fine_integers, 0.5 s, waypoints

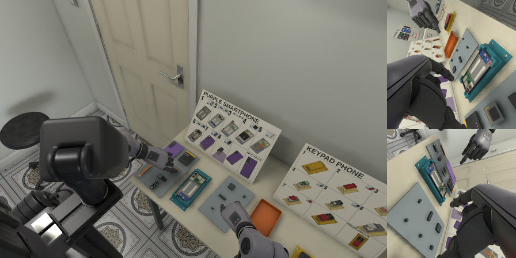R 481 -161 142, 57 3 -82, 8 99 8, 72, tips 15 -13 123, 26 105 125, 5 44 74, -11 40 66, -27 38 59. L 482 191 136, 57 -1 -82, -10 99 -8, 65, tips 15 9 124, 25 -97 125, 5 -43 75, -11 -40 66, -27 -38 60. Base. Camera 131 -240 1021, 50 41 -76, 64 -77 1
48109,-16133,14208,1314,25281,767,7185,1490,-1263,12286,2585,10473,12469,500,4373,7388,-1131,4005,6562,-2705,3766,5942,48154,19078,13634,-1538,25367,-649,6482,1515,948,12385,2512,-9726,12547,500,-4342,7479,-1131,-4017,6634,-2701,-3751,6017,0,0,0

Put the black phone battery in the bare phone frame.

48181,-16182,14247,1310,25278,767,7135,1562,-1182,12237,2584,10440,12459,500,4362,7364,-1151,4013,6530,-2709,3764,5950,58624,19474,8126,-1305,25962,-795,4295,1527,-343,12415,2448,-8958,12557,500,-4342,7379,-1114,-4046,6591,-2704,-3766,5898,2,-1,-1
